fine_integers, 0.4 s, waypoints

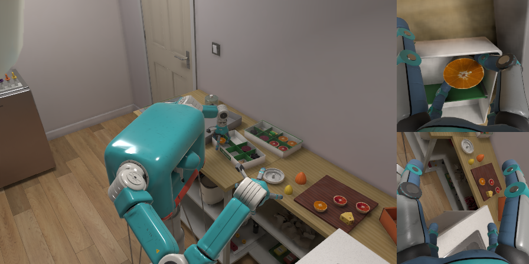R 425 -96 410, -4 77 -64, 100 3 -4, 126, tips 0 -73 123, 72 0 123, 0 72 123, -72 0 123. L 24 664 32, -6 9 -99, -100 -6 6, 50, tips 0 31 123, 87 0 116, 0 -33 123, -87 0 116. Base. Camera 581 -916 1172, -34 77 -54, 92 39 -3
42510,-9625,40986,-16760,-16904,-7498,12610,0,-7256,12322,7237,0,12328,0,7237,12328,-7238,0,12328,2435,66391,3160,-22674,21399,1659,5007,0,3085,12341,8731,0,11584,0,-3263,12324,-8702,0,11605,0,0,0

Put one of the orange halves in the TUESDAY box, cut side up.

42514,-9627,40985,-16759,-16906,-7502,12610,0,-7253,12323,7235,0,12329,0,7235,12329,-7235,0,12329,2513,66482,3251,-22673,21401,1662,3511,0,2885,12241,8936,0,11480,0,-2963,12224,-8907,0,11501,-5,2,-6
